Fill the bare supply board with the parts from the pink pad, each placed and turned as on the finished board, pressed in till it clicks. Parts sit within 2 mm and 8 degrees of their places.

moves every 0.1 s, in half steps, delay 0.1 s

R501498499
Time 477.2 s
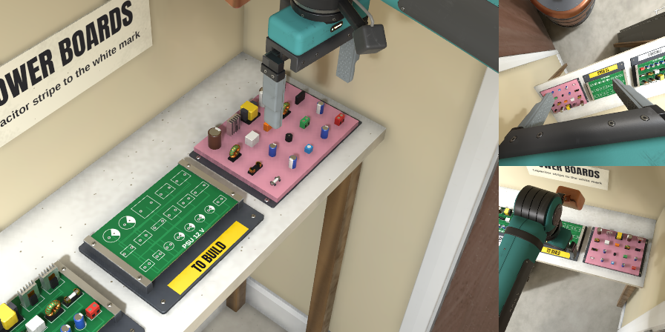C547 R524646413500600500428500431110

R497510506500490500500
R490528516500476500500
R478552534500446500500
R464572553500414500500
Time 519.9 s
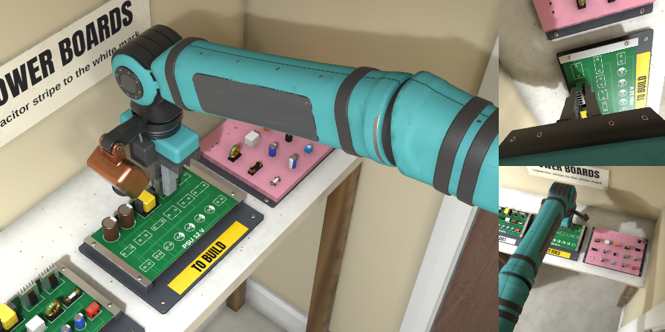C547 R476712436501600500579500438013

R499522498
R499520498
R499508498
R499498498
R500494497
hold
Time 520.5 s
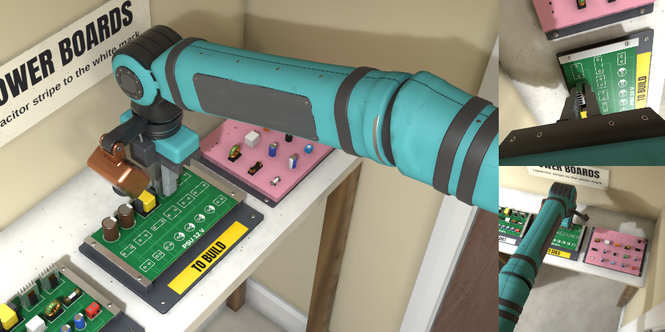C547 R476713436501600500579499438013

hold
hold
R499494498501500502510
R499494498501500502507
hold
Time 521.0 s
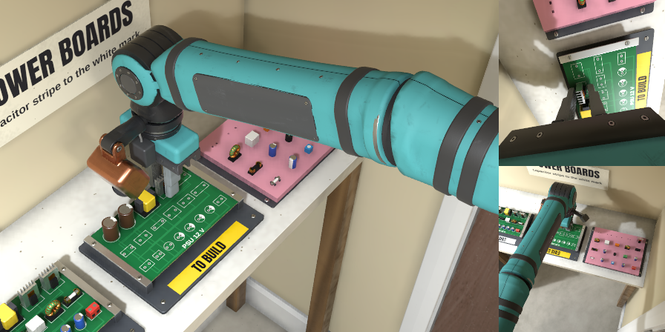C547 R476712436500600500579500438023

R502498499
R502486499
R502466499
R508446507
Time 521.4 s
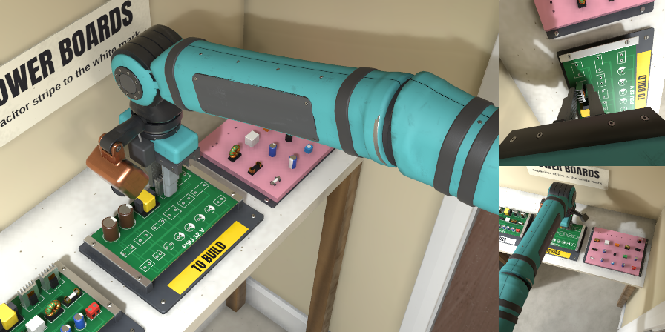C547 R476712435500600500579500438020

R519442521502500499500
R537450547505500496500
R558464577509500493500
R572476598513500490500
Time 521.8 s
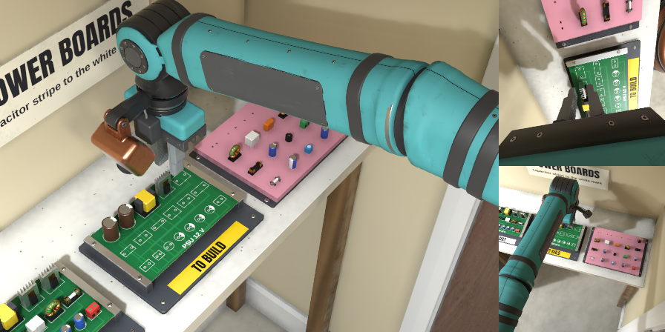C547 R479703440501600502579500438020

R581486609514500489500
R583494613514500489500
R585502614514500489500
R585508614516500488504
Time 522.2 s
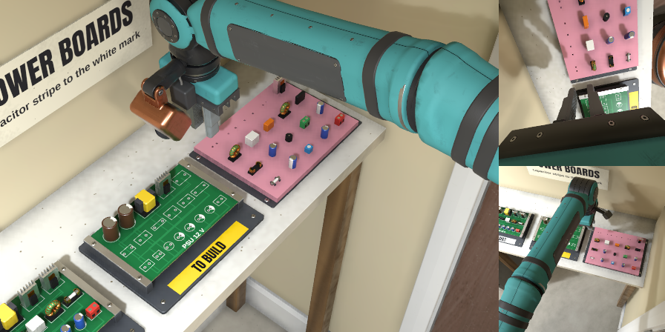C547 R492701458507599509579500438020

R583512613516500488500
R583514613516500488500
R583514613516500488500
R582516611516500488500
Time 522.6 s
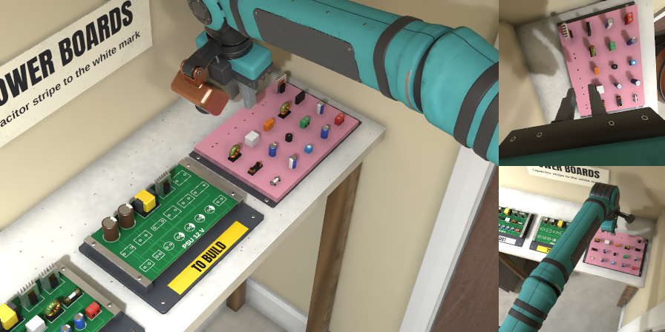C547 R506703478514598517579500438024

R577516605514500489500
R565514589511500491500
R550510567509500493500
R531508542
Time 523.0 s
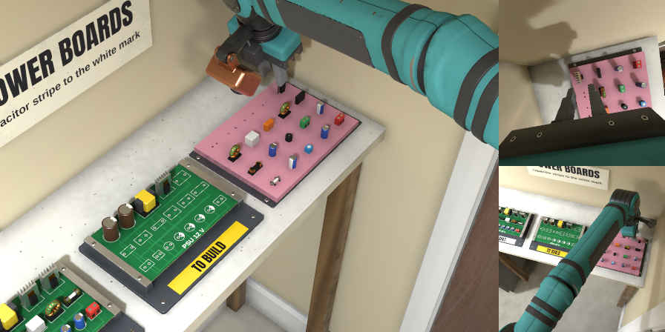C547 R519706495519595524579500438024

hold
hold
hold
hold
R500508497
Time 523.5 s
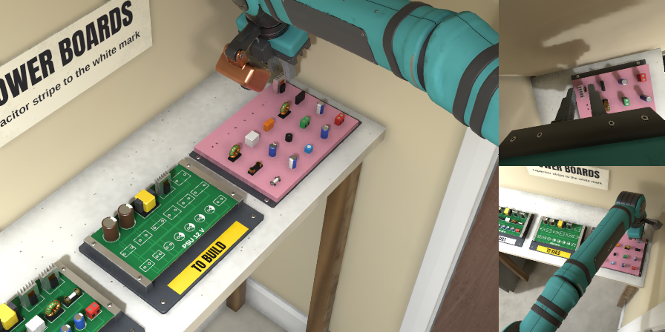C547 R521707499521594526579500438024

R500520497
R500534497
R502538499
R500532497
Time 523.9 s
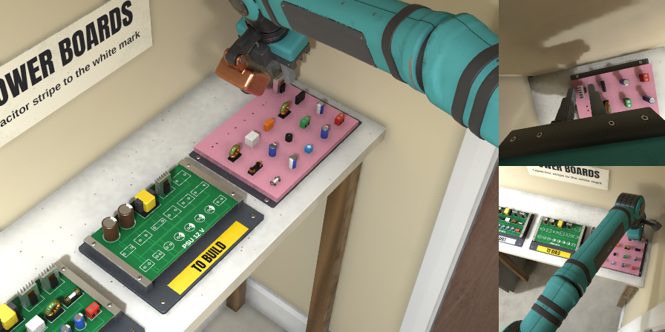C547 R521710499521594526579500438024

R502524499
hold
hold
R500500497
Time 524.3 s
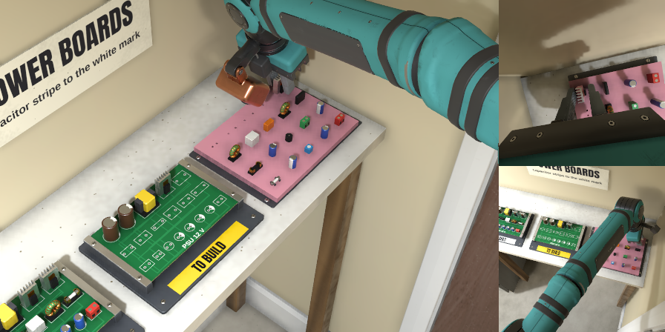C547 R521715499521594526579500438024

hold
hold
R499496498500500500476
hold
hold
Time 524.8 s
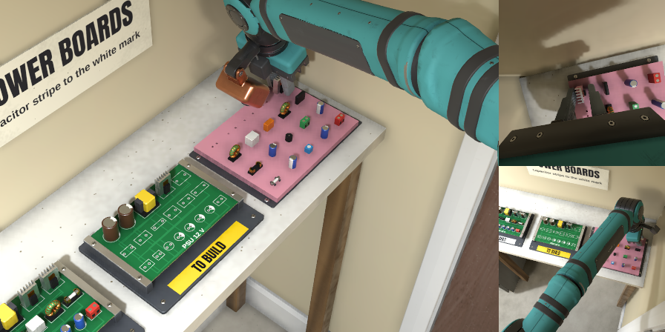C547 R521716499521594526579500438023

hold
R502498499
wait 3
R500490497
R499484496
R490478485
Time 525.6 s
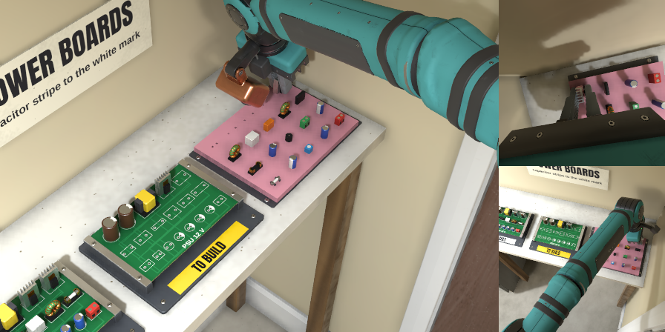C547 R521715499521594526579500438014

R480478468
R460480442
R445482421
R436482405
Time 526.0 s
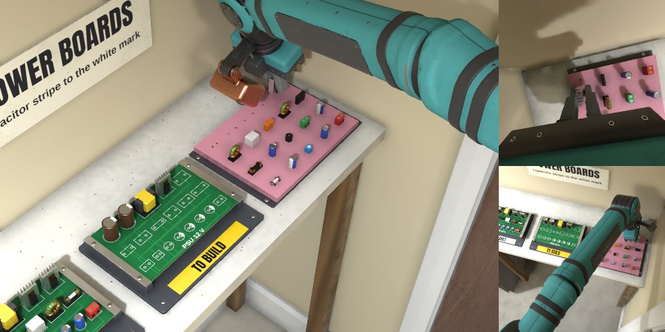C547 R518712495521594526579500438014

R431484399
R430486398
R431488399
R431490399
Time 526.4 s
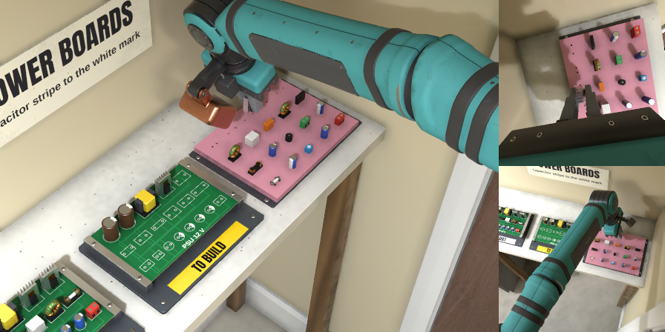C547 R507710479521594526579500438014

R431490399
R431492399
R432494401
R433496405
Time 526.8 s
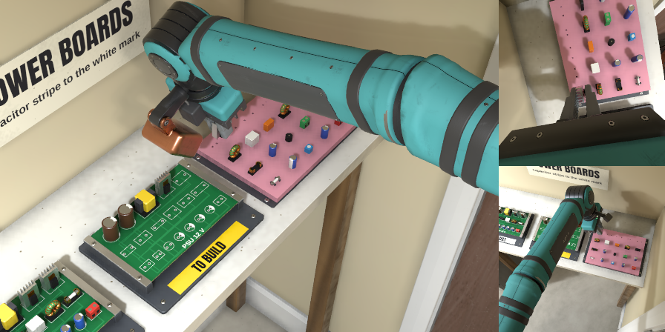C547 R495709462521594526579500438014

R439498413
R453500430
R466504450
R483508472
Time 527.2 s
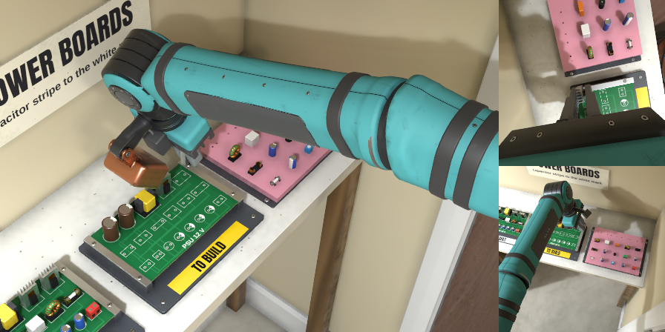C547 R484709447521594526579500438014

R493512488
R500514497
R502514499
R503510500
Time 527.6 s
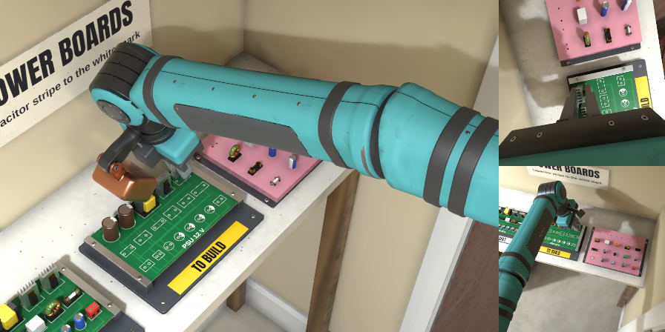C547 R482711443521594526579500438014

hold
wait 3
R502504499
R502510499
R503516500
